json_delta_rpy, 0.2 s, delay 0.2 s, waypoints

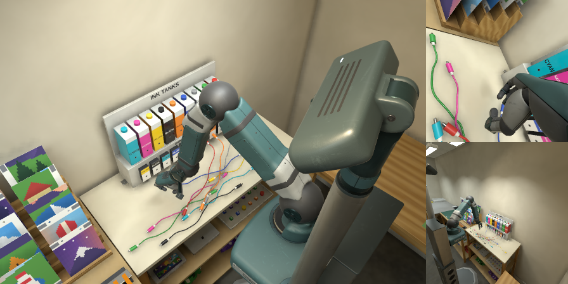R 525 80 81, -4 -17 -98, 93 36 -10, 14, tips 17 27 107, 17 67 107, 7 44 74. Base. Camera -111 531 1197, 46 -50 -74, -73 -68 1

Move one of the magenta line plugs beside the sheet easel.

{"arm": {"position": {"x": -15.9, "y": 60.0, "z": -17.1}, "rotation": {"roll": 12.1, "pitch": -0.2, "yaw": -11.4}, "grip": 0.15, "thumb": {"thumb_x": 0.0, "thumb_y": 0.1, "thumb_z": 0.0}, "index": {"index_x": 0.0, "index_y": 0.8, "index_z": 0.4}, "middle": {"middle_x": 0.0, "middle_y": 0.0, "middle_z": 0.1}}, "base": {"forward": -0.1, "left": 0.0, "turn_left": 0.0}}
